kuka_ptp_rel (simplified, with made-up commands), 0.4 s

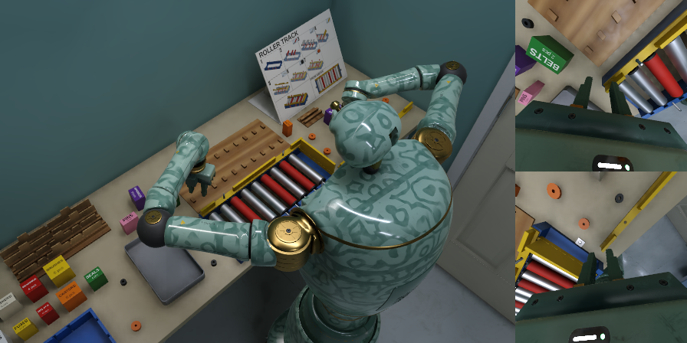R joints 109 66 -111 130 -121 95 -116, 366 -276 975, 0 1 -100, -49 -87 0, 19. L joints 94 50 -92 104 120 -106 34, 475 255 975, -1 3 -100, -80 -60 -1, 32. Torso joints 339. Base. Camera -296 609 2134, 49 -38 -79, -59 -80 1

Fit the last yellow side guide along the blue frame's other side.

R: PTP_REL {A1 0.03, A2 6.83, A3 0.38, A4 -1.23, A5 -1.40, A6 2.04, A7 6.90}
L: PTP_REL {A1 -0.08, A2 6.60, A3 0.16, A4 -6.15, A5 0.20, A6 1.14, A7 2.64}
